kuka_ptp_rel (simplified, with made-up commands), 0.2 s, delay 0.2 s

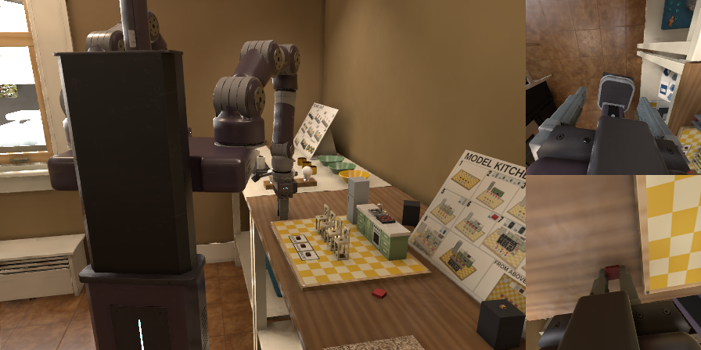R joints 19 54 23 112 1 -10 56, 326 -283 13, 0 0 -100, -97 -23 0, 23. L joints -13 38 14 100 0 27 13, 452 99 163, 0 0 -100, 0 -100 0, 94. Torso joints 814. Base. Camera -847 -325 493, 96 9 -28, 8 -100 -2

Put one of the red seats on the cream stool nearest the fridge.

R: PTP_REL {A1 1.19, A2 -2.35, A3 0.10, A4 2.09, A5 -0.16, A6 0.14, A7 -1.04}
R: GRIP(11.4)
L: PTP_REL {A1 -0.02, A2 -0.06, A3 0.03, A4 0.08, A5 -0.01, A6 -0.06, A7 0.03}
